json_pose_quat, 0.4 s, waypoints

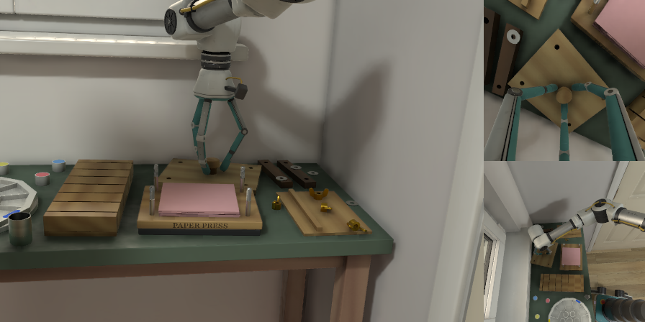R 618 -298 28, 0 0 -100, -22 98 0, 35, tips 0 -23 200, 21 12 199, -21 12 199. Base. Camera -451 -380 380, 95 2 -30, 4 -100 5
{"arm": {"position": [0.618, -0.298, 0.028], "rotation": [0.001, 0.111, -0.994, 0.000], "gripper": 0.035, "thumb": [0.000, -0.023, 0.200], "index": [0.021, 0.012, 0.199], "middle": [-0.021, 0.012, 0.199]}, "base": [0.000, 0.000, 0.000]}

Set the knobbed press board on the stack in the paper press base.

{"arm": {"position": [0.618, -0.298, 0.023], "rotation": [0.000, 0.110, -0.994, 0.000], "gripper": 0.022, "thumb": [0.000, -0.016, 0.200], "index": [0.015, 0.009, 0.199], "middle": [-0.015, 0.009, 0.199]}}
